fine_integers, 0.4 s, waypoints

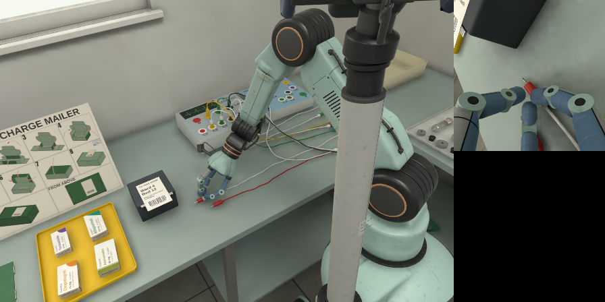R 386 280 28, -5 70 -71, 5 -71 -70, 7, tips 0 -14 144, 9 5 143, -9 5 143. Base. Camera -252 528 785, 67 -36 -65, -52 -85 -6
38572,27963,2799,-23598,-819,397,664,0,-1367,14446,870,503,14334,-886,514,14311,0,0,0

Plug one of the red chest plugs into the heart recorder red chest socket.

38561,28225,1235,-23600,-823,396,2004,0,-1817,14694,1579,910,14676,-1571,891,14646,3,-8,0
